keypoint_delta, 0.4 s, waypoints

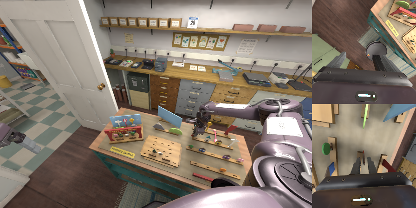R 305 709 458, 1 100 6, 7 -6 100, 20. L -450 345 138, 0 100 0, 93 0 37, 110. Base. Head -22 42. Camera 776, 0 67 75, 100 0 0

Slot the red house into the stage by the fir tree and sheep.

R499500499502498521499500481 L500500500 B500500500
